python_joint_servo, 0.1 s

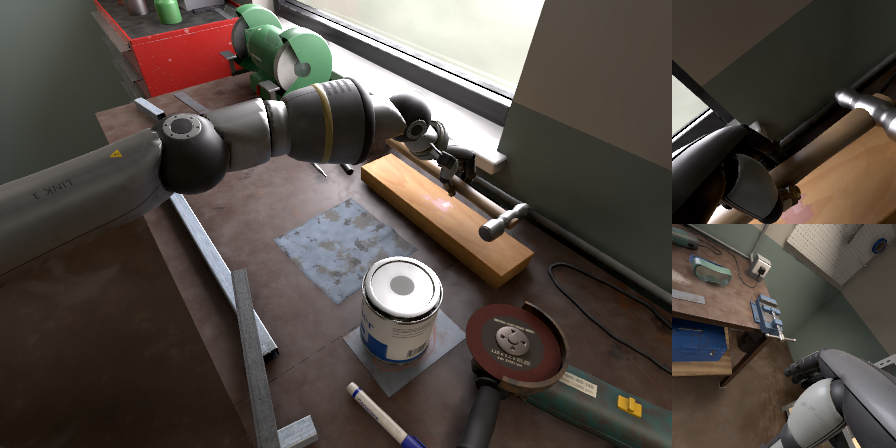R joints 101 74 -20 135 -92 107 -128, 529 -287 286, 0 0 -100, 100 0 0, 81, tips 13 -10 103, 18 89 104, 3 90 105, -11 90 102, -24 88 86. L joints -51 120 71 31 100 -41 17, 767 695 94, 15 -4 -99, -73 -68 -8, 3, tips 13 -31 102, 21 -48 104, 5 -44 101, -9 -37 48, -18 -35 43. Torso joints 114. Camera 658 129 536, -14 70 -70, 98 18 -2
right.servo_j([1.764, 1.294, -0.346, 2.362, -1.611, 1.870, -2.239])
right.gripper.move(0.081)
right.move_thumb(0.013, -0.010, 0.103)
right.move_index(0.018, 0.089, 0.104)
right.move_middle(0.003, 0.090, 0.105)
right.move_ring(-0.011, 0.090, 0.102)
right.move_little(-0.024, 0.088, 0.086)
left.servo_j([-0.894, 2.099, 1.234, 0.545, 1.753, -0.723, 0.305])
left.gripper.move(0.003)
left.move_thumb(0.013, -0.031, 0.102)
left.move_index(0.021, -0.048, 0.104)
left.move_middle(0.005, -0.044, 0.101)
left.move_ring(-0.009, -0.037, 0.048)
left.move_little(-0.018, -0.035, 0.043)
torso.move(0.114)

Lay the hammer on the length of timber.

right.servo_j([1.760, 1.298, -0.344, 2.363, -1.611, 1.866, -2.240])
left.servo_j([-0.890, 2.090, 1.235, 0.556, 1.754, -0.724, 0.309])
left.gripper.move(0.000)
left.move_thumb(0.015, -0.054, 0.091)
left.move_index(0.018, -0.035, 0.098)
left.move_middle(0.004, -0.040, 0.098)
left.move_little(-0.018, -0.034, 0.044)
